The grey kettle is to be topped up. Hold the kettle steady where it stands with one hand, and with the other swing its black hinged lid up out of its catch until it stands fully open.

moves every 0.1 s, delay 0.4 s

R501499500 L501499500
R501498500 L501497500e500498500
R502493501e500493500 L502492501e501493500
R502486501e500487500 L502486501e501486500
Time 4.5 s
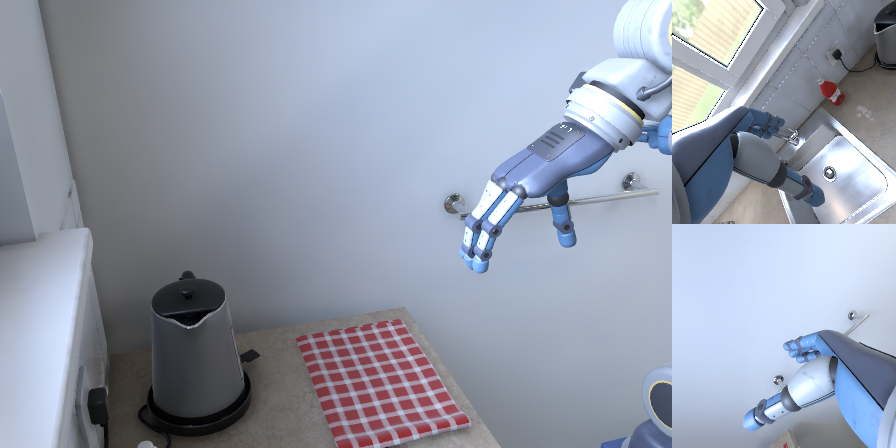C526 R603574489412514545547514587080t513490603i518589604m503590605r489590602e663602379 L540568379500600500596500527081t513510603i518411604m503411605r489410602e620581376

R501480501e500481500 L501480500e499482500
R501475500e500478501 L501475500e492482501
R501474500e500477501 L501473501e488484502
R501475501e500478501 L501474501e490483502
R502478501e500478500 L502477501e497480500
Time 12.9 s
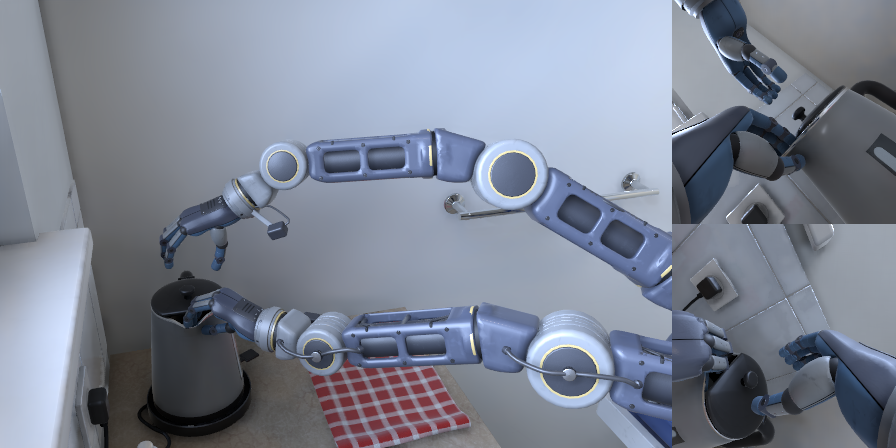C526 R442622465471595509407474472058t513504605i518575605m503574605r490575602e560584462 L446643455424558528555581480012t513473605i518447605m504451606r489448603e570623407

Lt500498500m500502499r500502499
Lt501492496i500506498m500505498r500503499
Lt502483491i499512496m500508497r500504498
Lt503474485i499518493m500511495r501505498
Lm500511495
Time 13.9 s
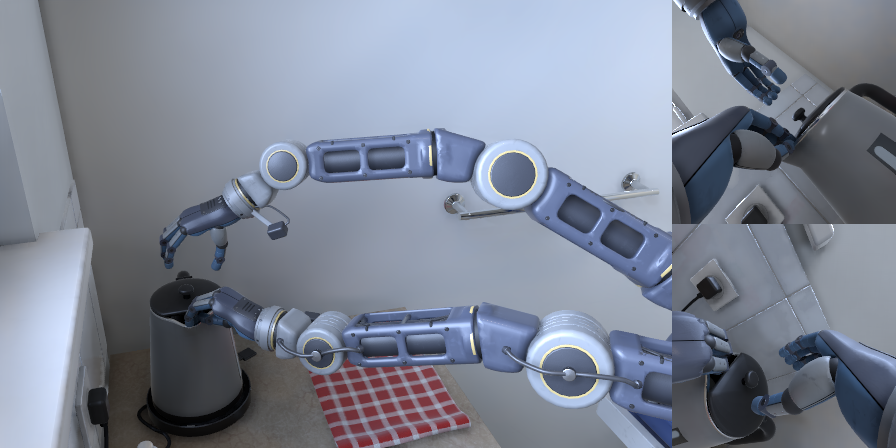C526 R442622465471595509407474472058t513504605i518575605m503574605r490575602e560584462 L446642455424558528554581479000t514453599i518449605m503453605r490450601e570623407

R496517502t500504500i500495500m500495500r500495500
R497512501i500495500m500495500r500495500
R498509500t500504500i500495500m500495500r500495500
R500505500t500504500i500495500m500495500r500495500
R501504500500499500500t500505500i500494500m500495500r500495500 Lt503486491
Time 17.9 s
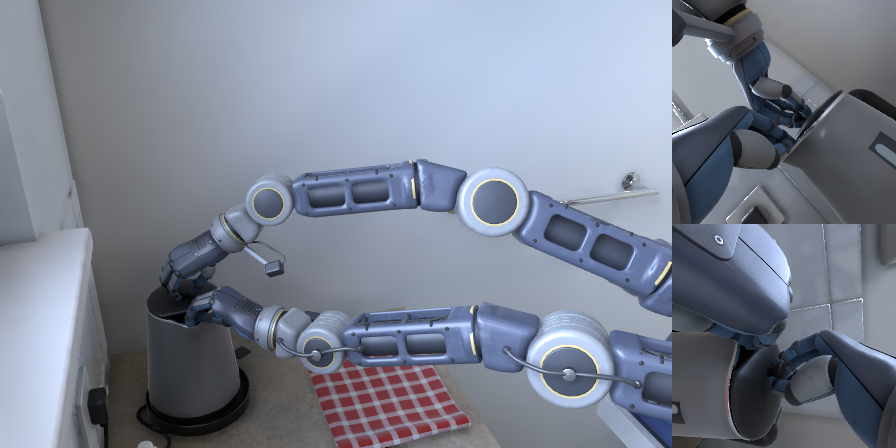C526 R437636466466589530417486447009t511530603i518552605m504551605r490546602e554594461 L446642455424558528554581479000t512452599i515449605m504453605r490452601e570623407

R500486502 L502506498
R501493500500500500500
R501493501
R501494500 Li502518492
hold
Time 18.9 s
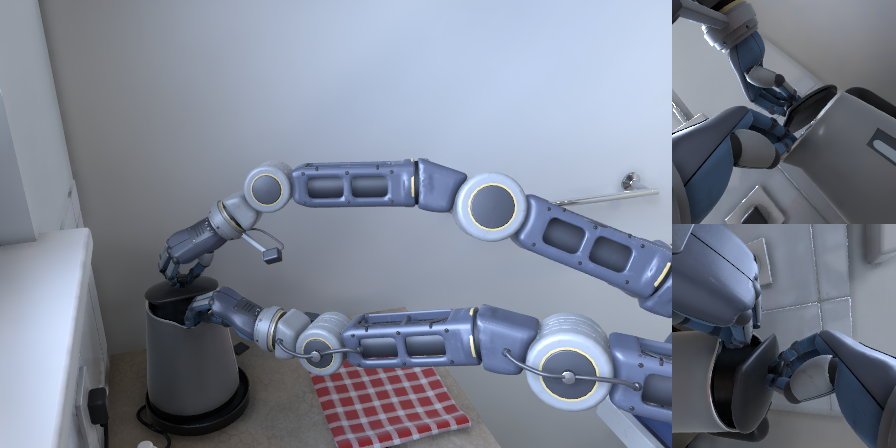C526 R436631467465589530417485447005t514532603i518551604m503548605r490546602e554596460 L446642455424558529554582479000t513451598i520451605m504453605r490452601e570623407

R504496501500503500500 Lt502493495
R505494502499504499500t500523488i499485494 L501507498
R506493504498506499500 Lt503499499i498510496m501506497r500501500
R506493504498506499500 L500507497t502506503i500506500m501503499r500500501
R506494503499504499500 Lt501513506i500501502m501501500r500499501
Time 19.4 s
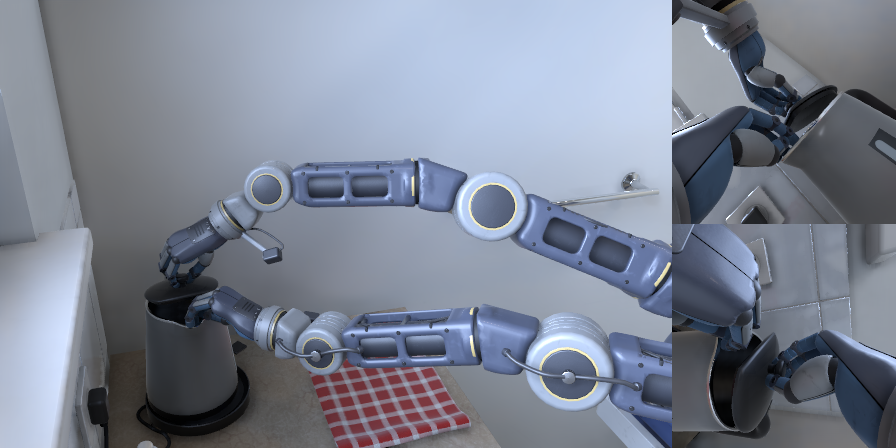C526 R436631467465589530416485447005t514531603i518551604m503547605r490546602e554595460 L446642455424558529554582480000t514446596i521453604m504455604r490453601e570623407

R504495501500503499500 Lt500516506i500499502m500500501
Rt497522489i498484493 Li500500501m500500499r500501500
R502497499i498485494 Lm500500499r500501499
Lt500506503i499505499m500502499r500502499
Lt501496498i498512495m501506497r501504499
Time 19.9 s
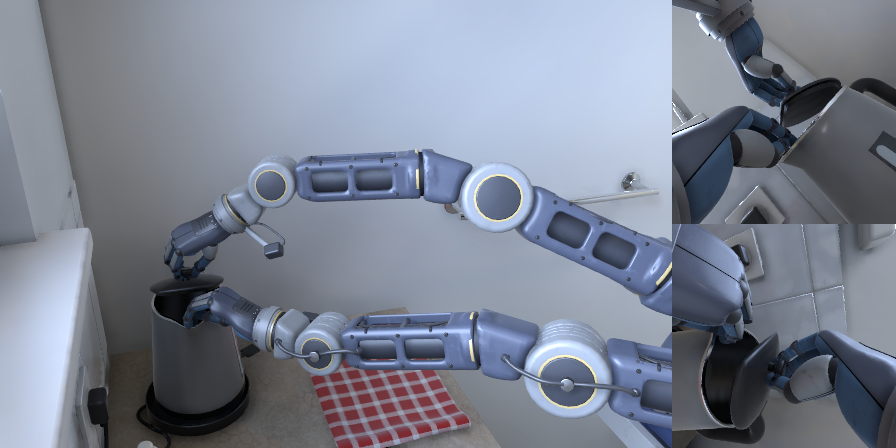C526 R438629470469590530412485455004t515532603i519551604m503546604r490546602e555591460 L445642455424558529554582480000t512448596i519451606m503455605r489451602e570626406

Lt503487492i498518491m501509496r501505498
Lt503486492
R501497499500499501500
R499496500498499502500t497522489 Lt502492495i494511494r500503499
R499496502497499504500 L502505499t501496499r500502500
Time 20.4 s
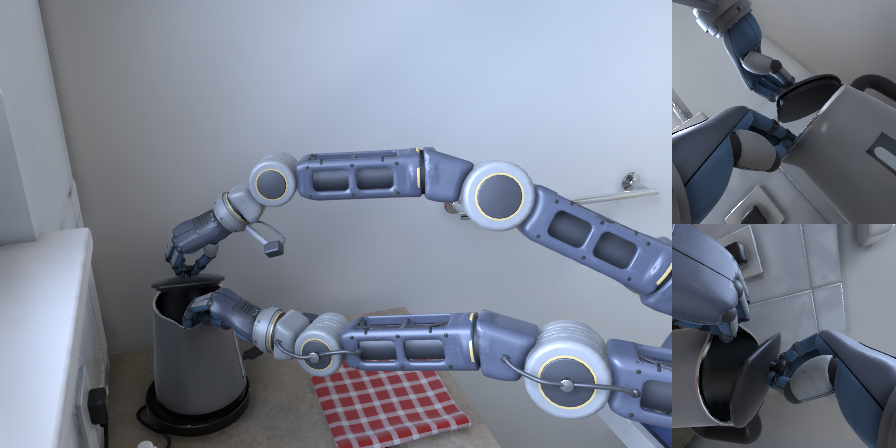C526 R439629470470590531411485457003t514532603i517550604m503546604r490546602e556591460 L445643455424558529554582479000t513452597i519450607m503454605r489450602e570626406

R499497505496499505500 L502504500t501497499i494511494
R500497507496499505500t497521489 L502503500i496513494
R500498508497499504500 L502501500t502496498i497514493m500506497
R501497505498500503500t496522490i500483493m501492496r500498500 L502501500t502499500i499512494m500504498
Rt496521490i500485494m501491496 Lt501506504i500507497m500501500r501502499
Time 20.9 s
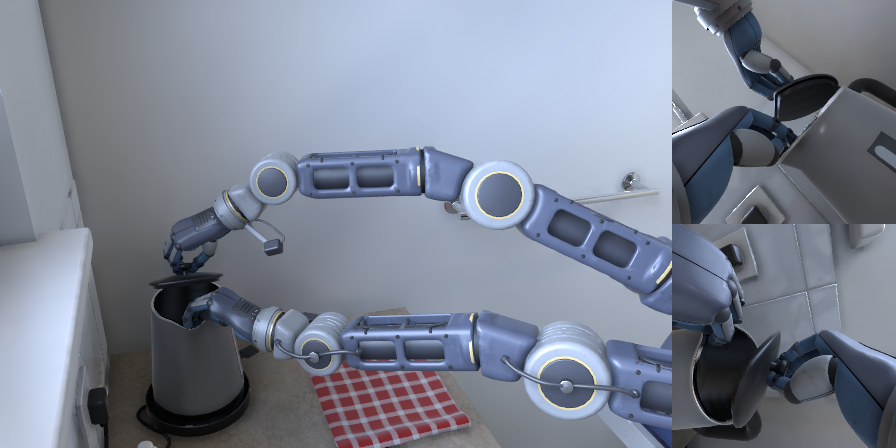C526 R438628470466590528412481456003t513532602i517550604m503546604r490546602e556591461 L445643455424558528554582479000t514443593i520454604m504458604r489450601e570626406

Lt501513507i501501499m500499501r500501500
Rt497519491i502485494m502490495 Lt499519509i499496500m500496502r500499500
L502501500t499518509i500496500
R502498499
hold
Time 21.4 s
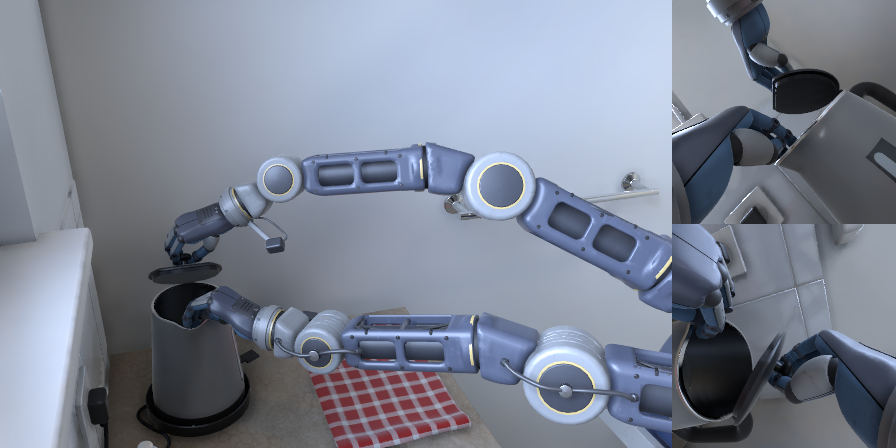C526 R437627473460589524414473457000t512535602i514548603m502546604r490545602e558590466 L445642455424558528555581479000t513443594i520456603m503460602r490450602e570628406

Lt498515506
R502497500497499501500t498510496i502492498m501495498 Li501497501
R501494503493499503500t500500499i500499500m500499500
R501492507488499505500t500498500i499502500m500502500r500502500
R500490509485500507500t499497500i499502500m500502500r500503500 Li501497501
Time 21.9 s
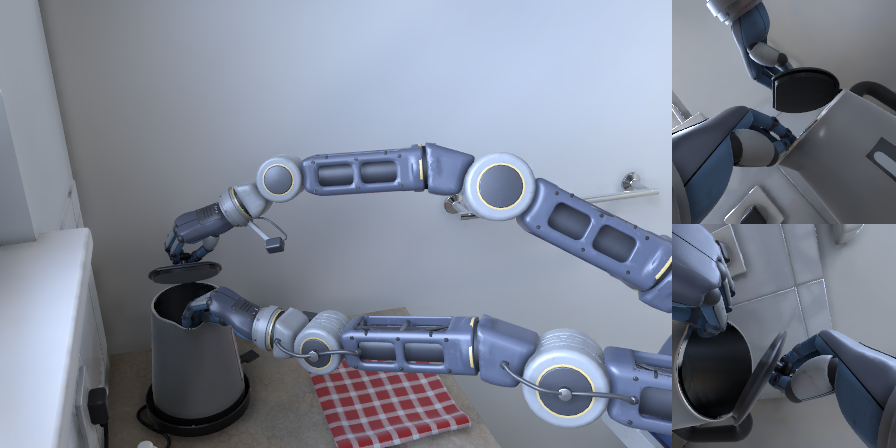C526 R437627473460589524414473457000t512535602i514548603m503546605r490544602e558590466 L445643455424559528555581479000t512448598i520454603m503459603r490449602e570629406

R500488512484501509500m500502499 Lt499503501i499503499m500499501r500501500
R500488513483501509500 Lt501493495i498510496m500503499r500503499
R499490515483501509500 Lt502488492i498513495m501504498r500504499
R499491515484501510500t500503499 Li498512495
R499494515485500510500m500497499 Lt502493496i497508497
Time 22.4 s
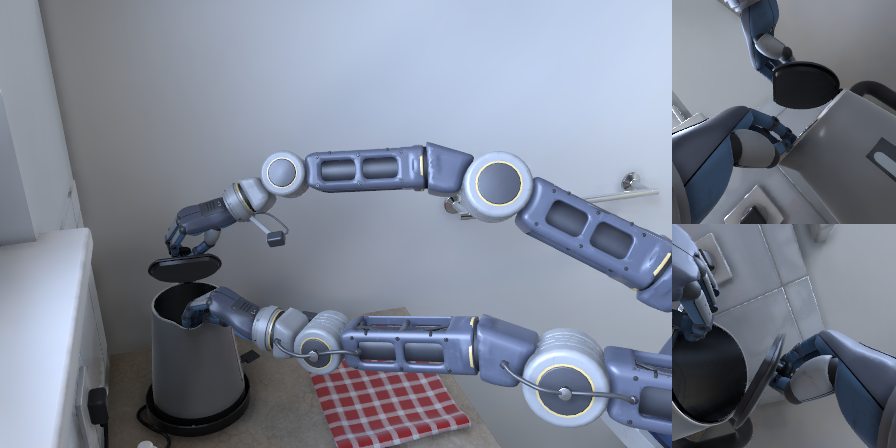C526 R436625476455589511416462461004t512533602i514550604m503549606r490546602e559593471 L445643455424559528555581479000t512450598i520453603m503459603r490449602e570629406

R499496514487500508500t499507498i500498500 Lt500501501i495502499m500501500
R500498512491500505500t499509497i500496499 Lt499506504i495500500m500499501r500501500
R501498508t499510497 Lt499510506i497499500m500498502
R501498507t498511496m501497498 Lt500514508i498498501m500496502r500501500
Rt497512496 Lt499517509i499497501m500496502r500501500
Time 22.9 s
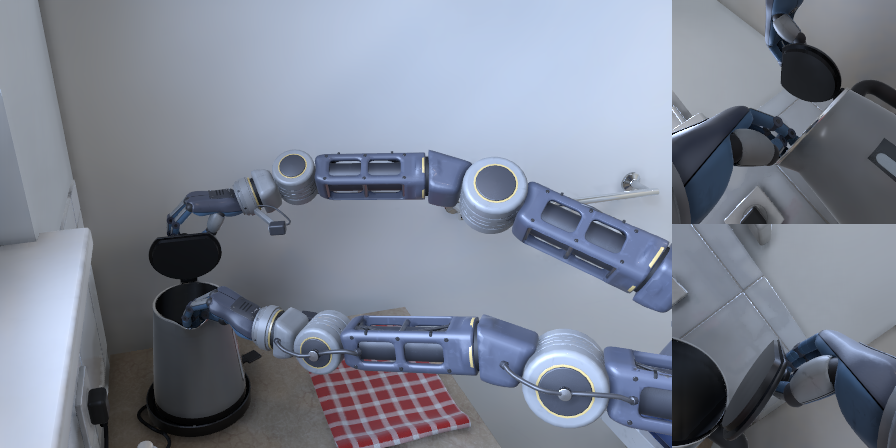C526 R434622482441580486424440477012t512526604i514551604m503551605r490547602e560602482 L445642455424558528555581479000t515443594i522459602m504461602r489450602e570629406

Rt497513495i500497499 Lt499517509
Rt497514495i500496499 Lt499517508i500498499
Rt496515495 Li500497499m499496501
Rt496515494i501495499
Rt496516494m500496499
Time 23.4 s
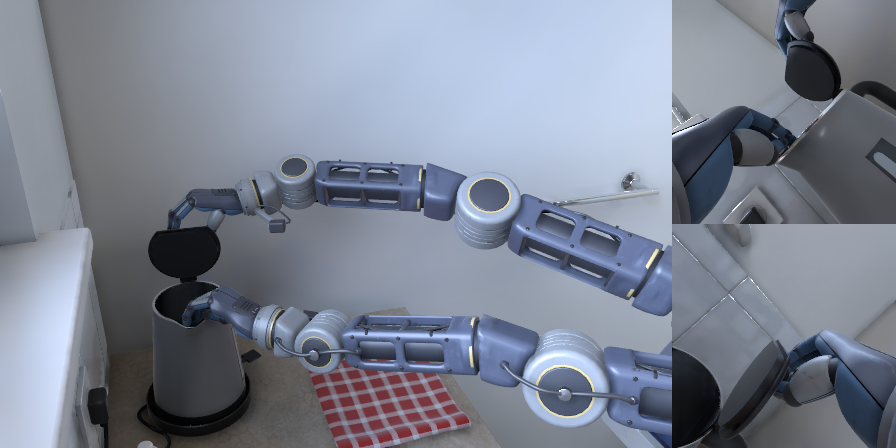C526 R433622485438576479426435482010t514527603i514549603m503550605r490547602e559608482 L445643456424558528555581479000t512445596i519454604m504459603r489449603e570629406

Rt496517494i501494499 Lt498516507i500498501
R502498499500500500500t495517493i500494498 L502498499500500500500t498515506
Rt495518493m500495498 Lt498515506i501498501
Rt496518493i500494498
Rt497518492 Li501497501
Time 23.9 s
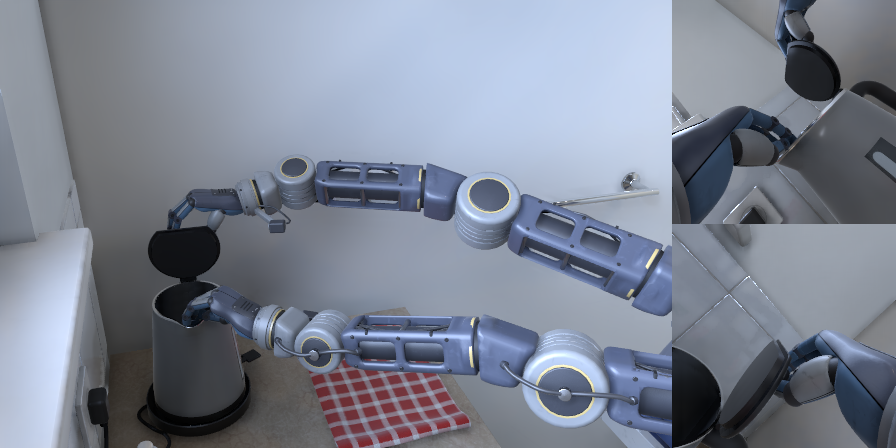C526 R433622485438576479426435482009t514528603i515549604m504551605r490547602e559608482 L445643456424558528555581479000t512448597i519453603m503458603r489448603e570629406

Rt497518492i501495498m500494497 Lt498514505
R502497502t498519492 L502500499t499502500i499504499m501501500r501503499
R502497503t498519491i501495497 L502501499t501495497i498509497m501503499r501504499
R502497504m501493496 L502502498t501494496i498509496
R501497504t498519491 Lt501494496i498509496m500504498
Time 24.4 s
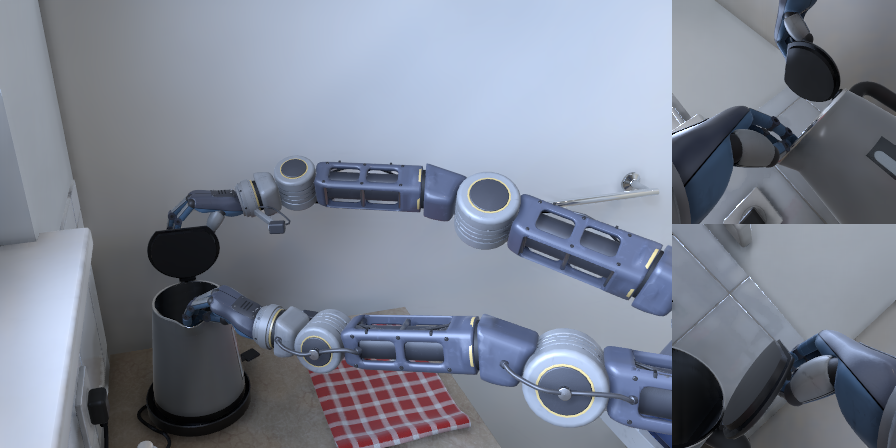C526 R433622485438576479426435482007t511529603i514547604m503551606r490547602e559608482 L445643456424559528555581479000t512450599i520453604m503458603r489449602e570629406

R502497504i500494498m501492497 Lt501493496i497510496r500504498
Rm501492497 Lt502493496
Rt498519491m501491497 Lt502492496i497511496r500504498
Rm501490496 Lt503492495i497512494m501505497
Ri501493497 Lt503491494i496513494
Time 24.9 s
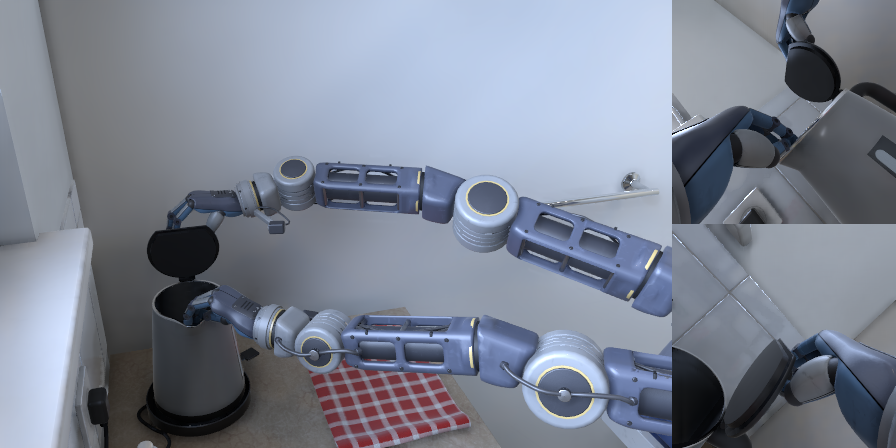C526 R433623485438576478426435482006t512531602i515547603m502551605r490547602e558609481 L445642456424558529554581479000t513449597i521454604m503458604r490450602e570629406

Rt497505496i500507500m502503497r500513500 L501501497t502496497i496510495m501503498r500501499
Rt496494500i501516501m502512498r500520500 L501499496t500515505i499499499m501491501r500495500
R504494504t497489500i501520501m502513497 L501497496t499536509i501485501m500481502r499484501
R506491504t497485502i503520501m501512499 L502492496t498541508i501480501m500475502r500485501
R511487504t498485501i502511501m500510501r500507500 L504487497t499537508i500481502m500480502
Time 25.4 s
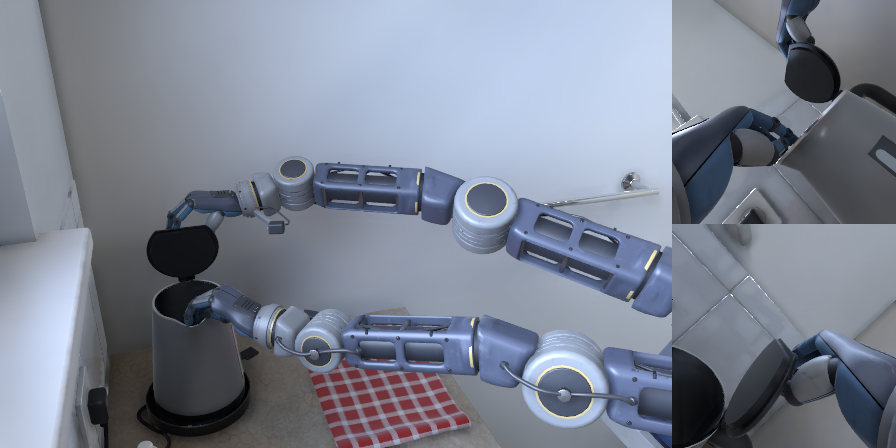C526 R433623485438576478426435482005t511532602i514548603m502551606r490547602e558609481 L445642456424558529554581479000t513446596i520454604m503458603r489451602e570629406

R517482503t501487502i501504501m499506502 L507487496t499534503i499488500m500489500r501493500
R525477503t503491502i501500501 L512481495t499521500i499495500
R533474500t504495501i501499500 L520478493t500507500
R539474496 L527480489t500499500r500498500
R542477492 L533482487t501495500i499501500
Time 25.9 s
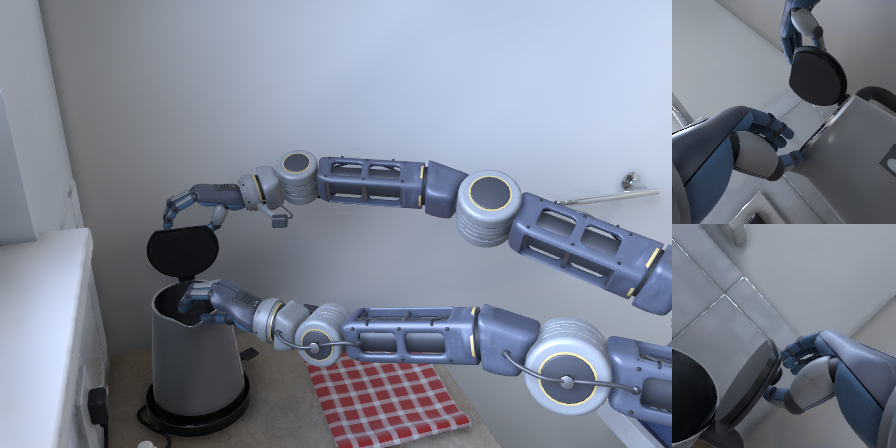C526 R434620487438575479426435483039t509517603i517571605m505567604r490568603e560606484 L446640456424559528555581479028t513477604i519436605m503436606r489436602e570623407

R540482491 L534486485t501496500
R535487491 L532489487
R527491492 L526493488
R519494494 L519495492
R512497496 L511497495
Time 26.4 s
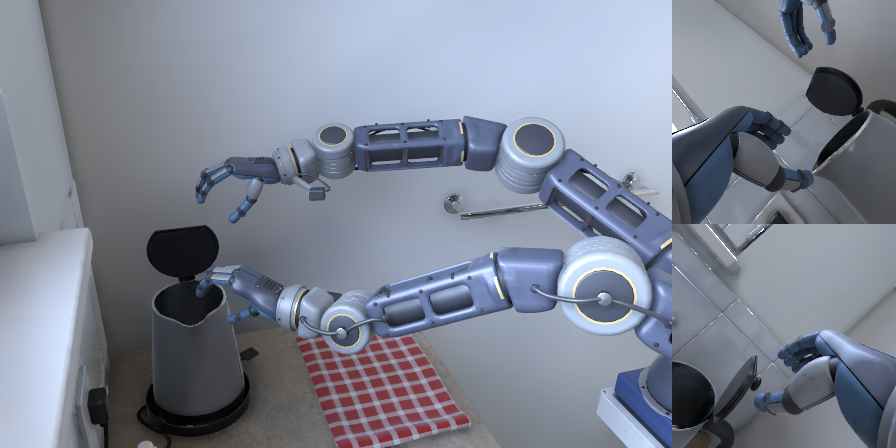C526 R451608487438576480426435482050t512508605i518571605m503571605r490571603e580588498 L456631451424558529554581479048t512492604i518431605m503432605r490432602e578595409

L505498498
hold
hold
hold
hold
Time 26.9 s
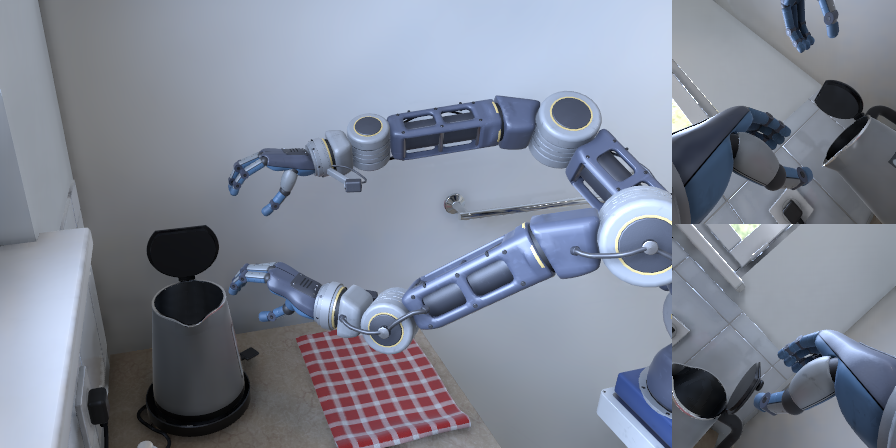C526 R464604484438576479426435482050t513508605i518571605m503571605r490571603e592580502 L468627447424558529555581479045t512490604i517432605m503432605r490431602e585580408

hold
hold
hold
R502498500
hold
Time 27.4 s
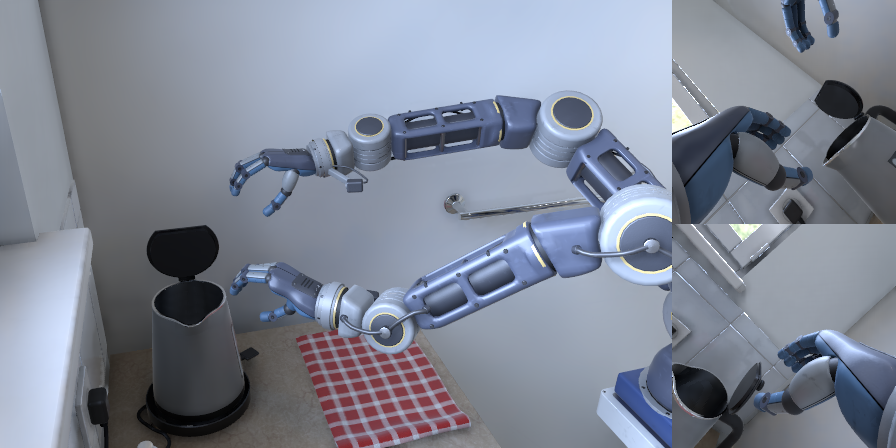C526 R464604484438576479426435482050t513508605i518571605m503571605r490571603e593580502 L468627447424559529555581479045t512490604i517432605m503432605r490431602e585580408

hold
hold
hold
hold
hold
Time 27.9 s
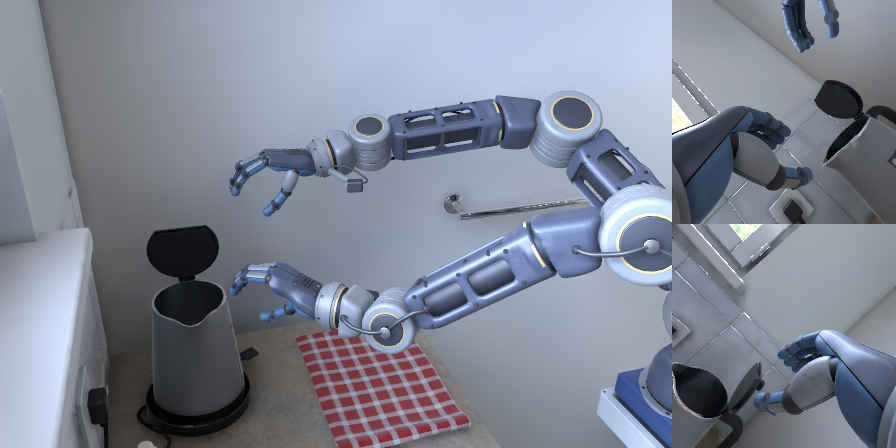C526 R464604484438576479426435482050t513508605i518571605m503571605r490571603e593580502 L468627447424559529555581479045t512490604i517432605m503432605r490431602e585580408

done
